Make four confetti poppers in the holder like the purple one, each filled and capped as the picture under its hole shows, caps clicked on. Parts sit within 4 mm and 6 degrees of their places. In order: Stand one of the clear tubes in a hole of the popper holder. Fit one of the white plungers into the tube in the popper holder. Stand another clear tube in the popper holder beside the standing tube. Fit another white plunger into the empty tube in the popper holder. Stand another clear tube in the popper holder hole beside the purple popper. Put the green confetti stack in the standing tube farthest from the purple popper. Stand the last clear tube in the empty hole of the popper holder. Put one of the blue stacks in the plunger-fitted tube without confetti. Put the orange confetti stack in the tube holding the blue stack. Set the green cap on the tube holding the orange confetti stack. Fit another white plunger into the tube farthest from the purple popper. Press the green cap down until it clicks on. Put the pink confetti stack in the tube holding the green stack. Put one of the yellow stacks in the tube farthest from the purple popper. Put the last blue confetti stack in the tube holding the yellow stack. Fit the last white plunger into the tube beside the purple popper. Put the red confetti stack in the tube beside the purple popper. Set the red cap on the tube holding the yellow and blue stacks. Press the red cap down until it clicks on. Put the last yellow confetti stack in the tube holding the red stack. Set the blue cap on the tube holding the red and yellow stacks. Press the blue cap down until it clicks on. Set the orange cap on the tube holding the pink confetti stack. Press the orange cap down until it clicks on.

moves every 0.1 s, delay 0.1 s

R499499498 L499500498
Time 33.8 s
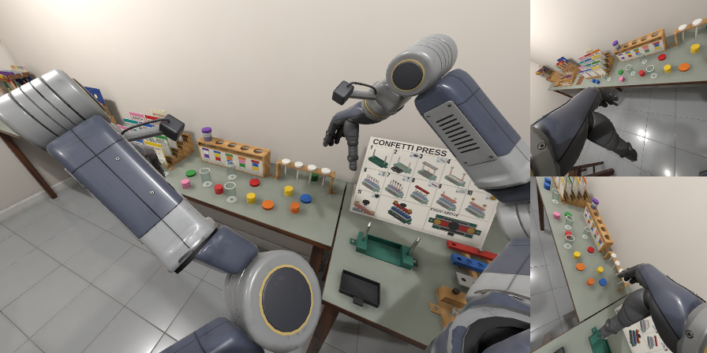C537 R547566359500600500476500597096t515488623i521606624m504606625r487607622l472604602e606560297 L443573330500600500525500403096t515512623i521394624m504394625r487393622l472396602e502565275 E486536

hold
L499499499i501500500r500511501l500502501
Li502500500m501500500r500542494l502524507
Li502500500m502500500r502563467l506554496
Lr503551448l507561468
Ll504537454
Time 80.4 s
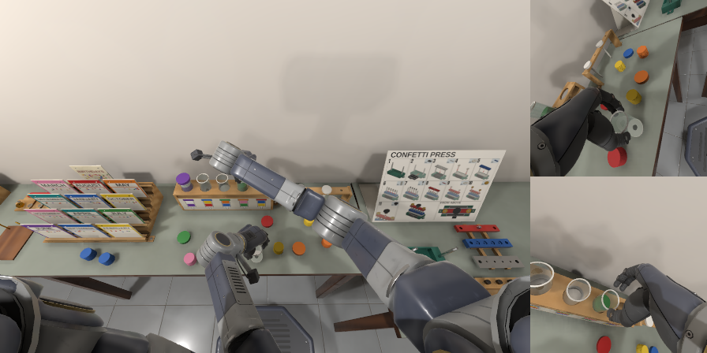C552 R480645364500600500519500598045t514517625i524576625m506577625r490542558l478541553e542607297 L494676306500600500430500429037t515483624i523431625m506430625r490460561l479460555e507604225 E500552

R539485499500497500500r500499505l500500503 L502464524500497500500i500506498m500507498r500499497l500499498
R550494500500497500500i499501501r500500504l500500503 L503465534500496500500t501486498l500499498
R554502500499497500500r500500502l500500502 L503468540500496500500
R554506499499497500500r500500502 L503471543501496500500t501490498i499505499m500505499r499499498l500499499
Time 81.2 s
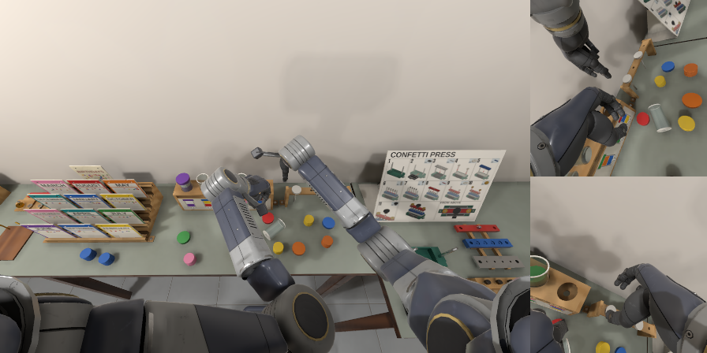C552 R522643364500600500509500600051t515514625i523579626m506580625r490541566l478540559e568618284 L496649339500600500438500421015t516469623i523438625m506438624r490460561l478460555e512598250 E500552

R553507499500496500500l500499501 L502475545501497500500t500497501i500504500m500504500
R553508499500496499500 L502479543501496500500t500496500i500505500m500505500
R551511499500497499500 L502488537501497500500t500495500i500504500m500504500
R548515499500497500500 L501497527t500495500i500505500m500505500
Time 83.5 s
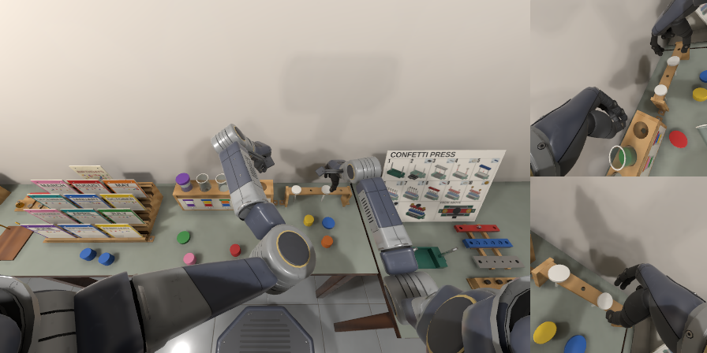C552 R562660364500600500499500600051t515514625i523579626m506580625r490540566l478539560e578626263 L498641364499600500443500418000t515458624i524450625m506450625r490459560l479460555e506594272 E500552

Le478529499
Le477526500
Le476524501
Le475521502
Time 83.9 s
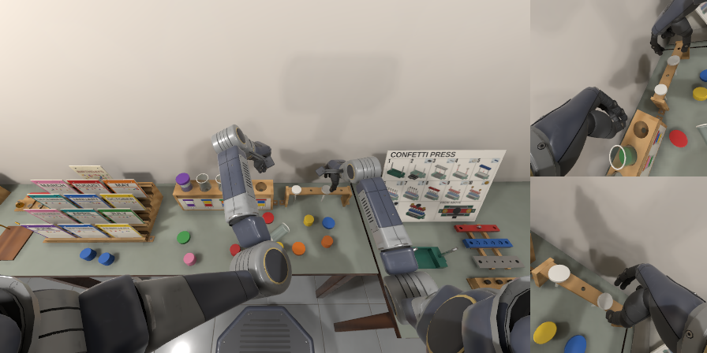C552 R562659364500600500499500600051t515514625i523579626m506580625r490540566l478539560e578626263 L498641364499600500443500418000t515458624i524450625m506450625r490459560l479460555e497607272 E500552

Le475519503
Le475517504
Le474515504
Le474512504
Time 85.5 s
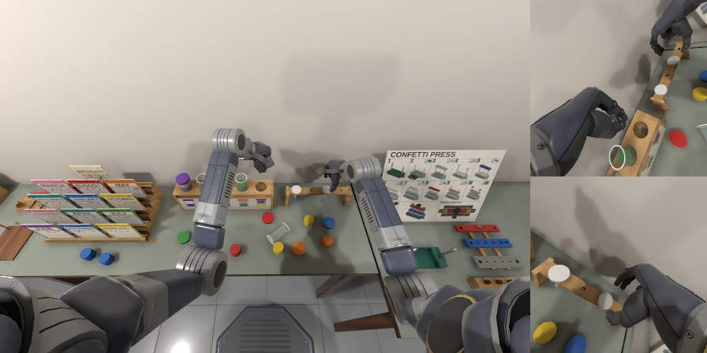C552 R563659364500600500499500600051t515514625i523579626m506580625r490540566l478539560e578626263 L498641364500600500443500418000t515458624i524450625m506450625r490459560l479460555e466623276 E500552

R500492498500501500500 L499491498500497500500t500518501i501482502m501480502r500501504l500500502
R503481493501502500500 L500477498500493500500t500529501i501471501m500474501r500501505
R508471486501503500500 L501465496500488500500t500526500i500475499m500474499r500500505l500500502
R515469475500504501500 L505463488500485500500i499484498r500500502l500500502
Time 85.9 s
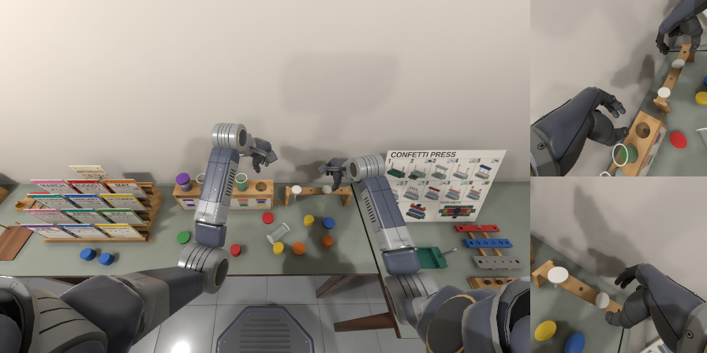C552 R564654362500600500501500600056t515511625i523582626m506583625r490540566l478539560e579626262 L498634364500600500450500413036t515479625i525428627m507429626r490460564l479460556e467622277 E500552

R522473465499504501500 L508472478500483500500r500500501
R526479459500504500500 L511491471500482500500
R528484457500505500500 L513512468500482500500l500501501
R525492459499505500500 L512523469500482500500
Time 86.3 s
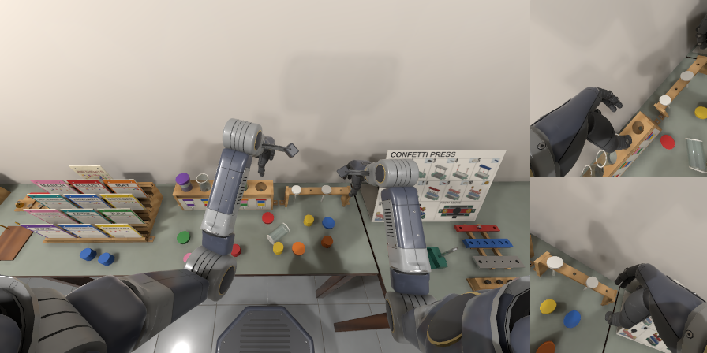C552 R574643347500600501508499600056t515511625i523582626m506583625r490540566l478539560e576629254 L502626354500600500474500403057t515489624i524417625m506417625r490460566l478460558e470622275 E500552

R521500464499503500500 L511527472500481500500
R514506477499502500500 L511528474500481500500l501500501
R506509490 L510528475499481500500
R501507497 L510529476499481500500
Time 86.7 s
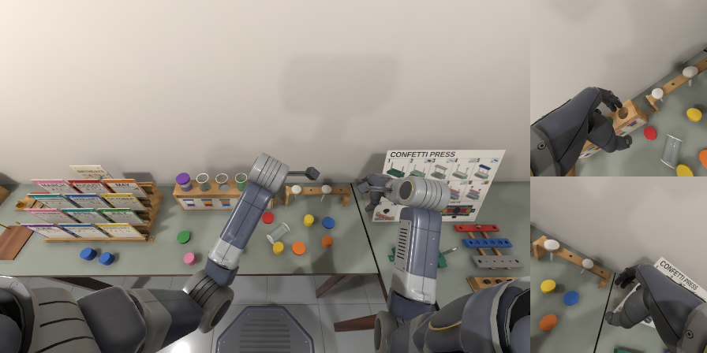C552 R582643335499600501513500599056t515511625i523582626m506583625r490540566l478539560e568633245 L507638342500600500503500400057t515489624i524417625m506417625r490460566l479461559e469628263 E500552

L510530476500481500500
R499500499 L509532478500481499500
L508534480500481499500
L506538483500481500500
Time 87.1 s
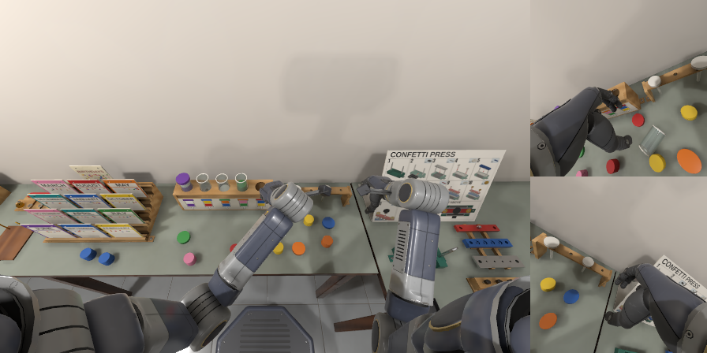C552 R582645334499600500513500599056t515511625i523582626m506583625r490541566l478539560e567633244 L512652333500600500531500405057t515489624i524417625m506417625r490460566l479461560e468630256 E500552

L505541486500482500500
L504543490500482499500
L502543493500483499500
L501534496500487500500
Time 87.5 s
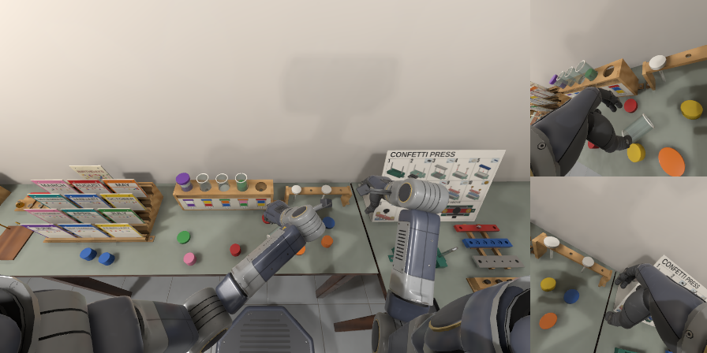C552 R582645334499600500513500599056t515511625i523582626m506583625r490540566l478539560e567633244 L514671327500600500556500417057t515489624i524417625m506417625r490460566l479461560e469630254 E500552

L500522498500492500500
L499511499500496499500
L498504499
hold
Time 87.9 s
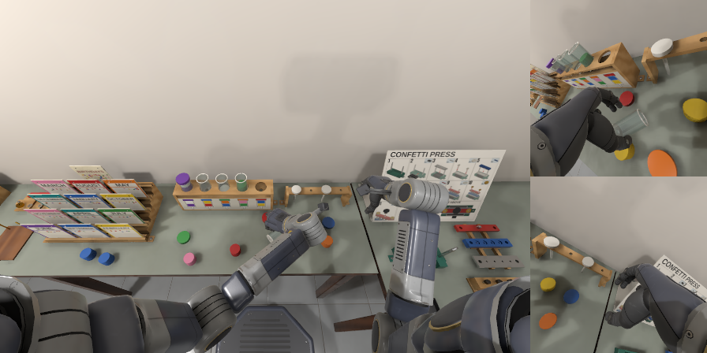C552 R582645334499600500513500599056t515511625i523582626m506583625r490540566l478539560e567633244 L514680327501600500565500424057t515489624i524417625m506417625r490460566l479461560e471629255 E500552

L499500499
hold
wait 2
L499503499
L499509499
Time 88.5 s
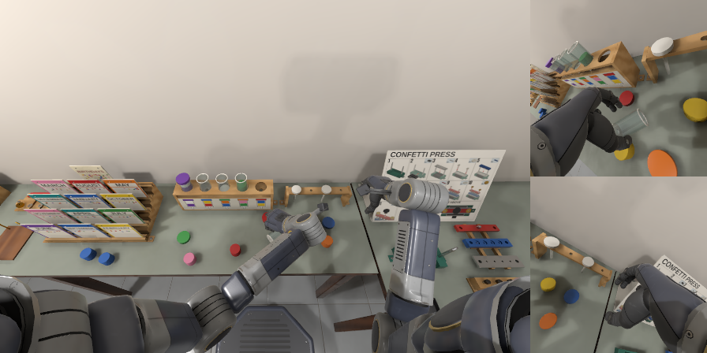C552 R582645334499600500513500599056t515511625i523582626m506583625r490540566l478539560e567633244 L514680327501600500565499424057t515489624i524417625m506417625r490460566l479461560e471629255 E500552

L498517499
L498524499t500496500i500504500m500503500
L499521500t500495500i500505500m500505500
L500513500t500495500i500505500
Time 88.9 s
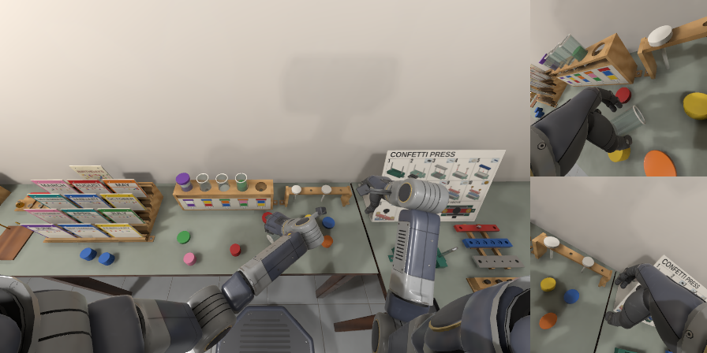C552 R582645334499600500513500599056t515511625i523582626m506583625r490540566l478539560e567633244 L514687327501600500565500424056t515489624i524418625m506418625r490460566l479461560e471629255 E500552

L499505499t500496500i500505500m500505500
L499501498t500496500i500505500m500505500
Lt500496500i500505500m500505500
Lt500496500i500504500m500505500
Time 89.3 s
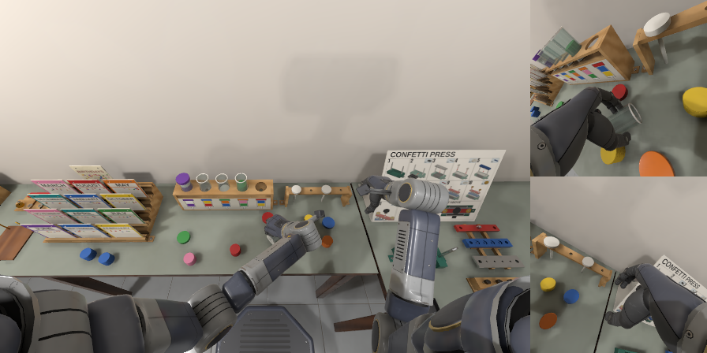C552 R582645334499600500513500599056t515511625i523582626m506583625r490540566l478539560e567633244 L514691327501600500565500424043t515483624i524425625m506424625r490460566l479461560e471629255 E500552

Lt500501500i500501500m500499500
Lt500495499i499502499m500502499r500500499l500500499
Lt500489498i499504499m500504498r500500497l500500497
Lt501485497i499506499m500507498
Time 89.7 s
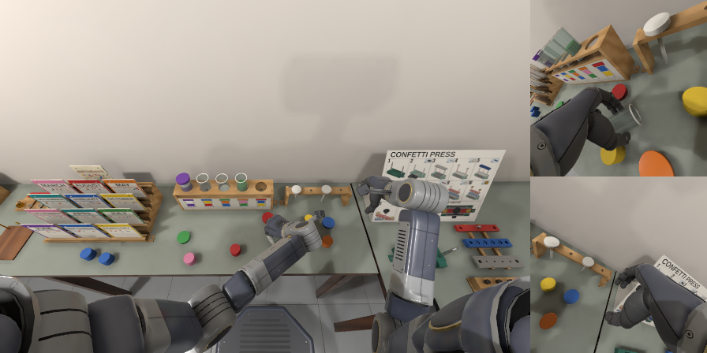C552 R582645334499600500513500599056t515511625i523582626m506583625r490540566l478539560e567633244 L514691327501600500565499424040t515482624i524427625m506426625r490460566l479461559e471629255 E500552

Lr500500497l501500497
L499496500t501486498i500507499m500507499r500500497l501499498
L499491500l501499498
R497498498500501500500 L499480499r500500497l500500498
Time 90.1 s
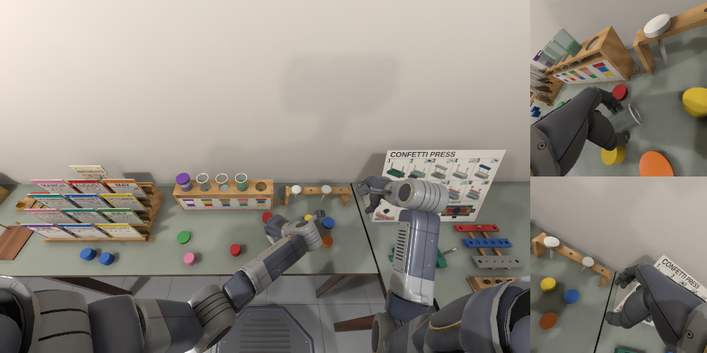C552 R582645334499600500513500599056t515511625i523582626m506583625r490540566l478539560e567633244 L514690327501600500565500424038t515480624i524427625m507426625r490460562l479460555e471629255 E500552

R493496497500501501500 L499468499i499507499l500500498
R482492494500503504500 L499461499r500499497l500500498
R472487492499505507500 L499461499501500499500
R466483491498507509500 L499467498505502495500r500499498l500499498
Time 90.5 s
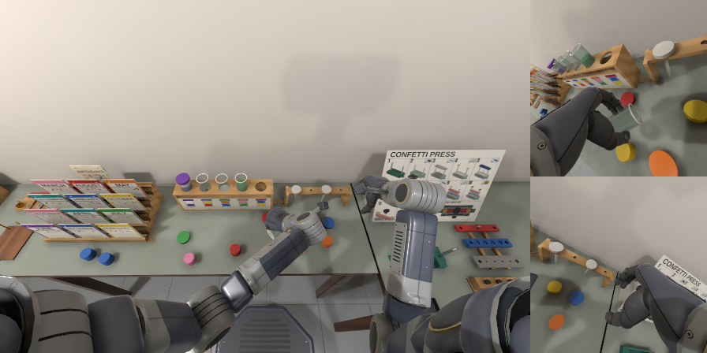C552 R577642333495600500517501599056t515511625i523582626m506583625r490540566l478539560e566633243 L514676327501600500565499424038t515480624i524427625m507426625r490460559l479460553e470630255 E500552

R463482490497508510500 L498474496509505490500
R462481489497508512500 L498478495511507487500
R462481490498508513500 L499480495512507487500r499499499l500499499
R462482490498509513500 L500482495512506487500
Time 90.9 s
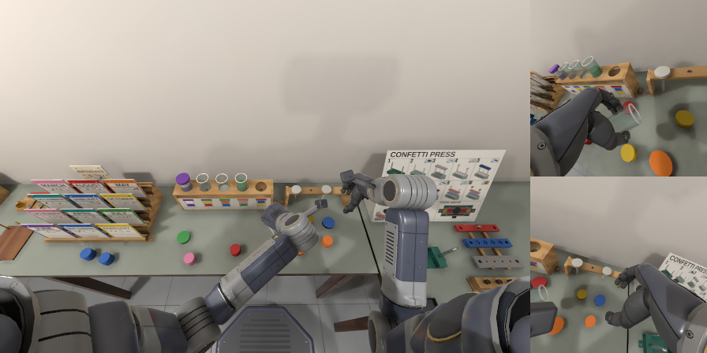C552 R560634329478598498528508596056t515511625i523582626m506583625r490540566l478539560e566633245 L515664326517598513559500419038t515480624i524427625m507427625r490459557l478459551e463632250 E500552

R462482490497509512500 L500483495511506487500
R463482490497509512500 L500484495511506487500r500498499
R463483489497508512500 L500484495511506487500
R465484489498507511500 L500484495512506487500
